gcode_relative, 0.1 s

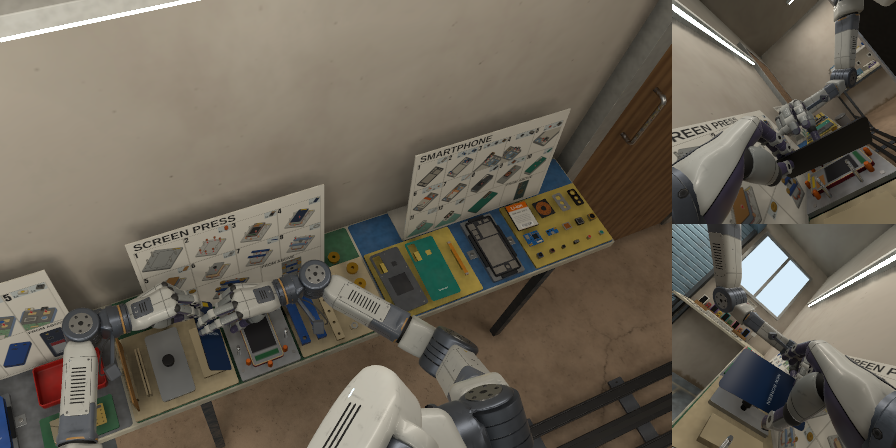R 491 89 142, 3 78 -62, -5 62 78, 88, tips 15 -5 124, 23 99 125, 6 98 125, -10 40 66, -21 39 59. L 540 127 150, 0 -71 -70, 0 70 -71, 0, tips 15 -39 124, 24 -51 126, 6 -52 126, -10 -43 56, -22 -42 51. Base. Camera -12 158 1404, 44 -27 -86, -40 -91 8

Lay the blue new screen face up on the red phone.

T1 G91 G1 X0.6 Y3.8 Z-2.1 A0.5 B0.0 C-0.3 S88.6
